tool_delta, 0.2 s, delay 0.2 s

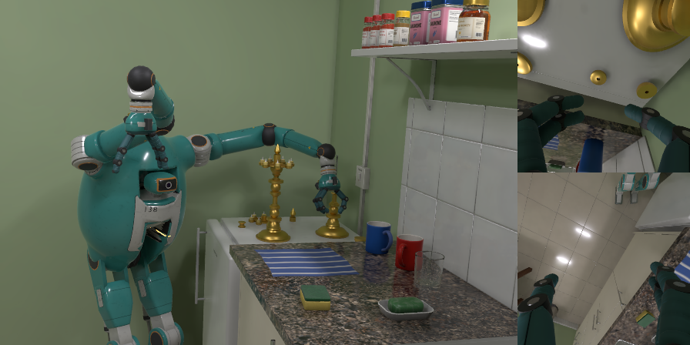R -313 266 1608, 0 100 0, 72 0 69, 126, tips 0 -75 146, 12 74 147, -12 74 147. L 303 512 2195, 13 93 -34, 88 5 47, 51, tips 0 36 133, 12 -33 131, -12 -33 131. Base. Camera 633, 1 17 99, 100 -4 0

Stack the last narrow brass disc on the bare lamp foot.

R500500500 L505486579510503526498t500498499i500502499m500501500 B500500500
